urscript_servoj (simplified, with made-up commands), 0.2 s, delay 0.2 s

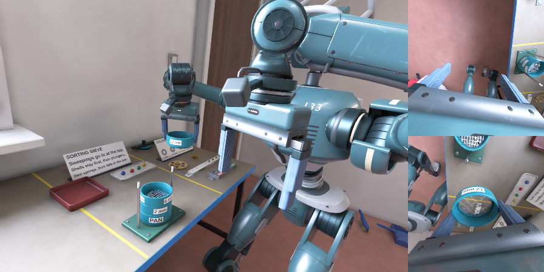R joints 108 56 -92 121 -68 109 22, 332 -247 228, -18 -16 -97, 70 -72 -1, 91. L joints 116 36 -95 94 -68 98 -121, 457 151 291, 0 0 -100, 0 -100 0, 110. Torso joints 309. Base. Camera 708 329 439, -61 -74 -28, -78 61 10
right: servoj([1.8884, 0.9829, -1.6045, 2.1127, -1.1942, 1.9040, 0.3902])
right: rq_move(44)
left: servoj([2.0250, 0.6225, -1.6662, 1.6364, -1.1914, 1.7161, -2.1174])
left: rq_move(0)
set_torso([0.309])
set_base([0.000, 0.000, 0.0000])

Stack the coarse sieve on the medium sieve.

right: servoj([1.8853, 0.9750, -1.6069, 2.1026, -1.1965, 1.9039, 0.3875])
right: rq_move(56)
left: servoj([2.0200, 0.6216, -1.6683, 1.6271, -1.1936, 1.7151, -2.1261])
set_base([0.009, 0.001, 0.0240])
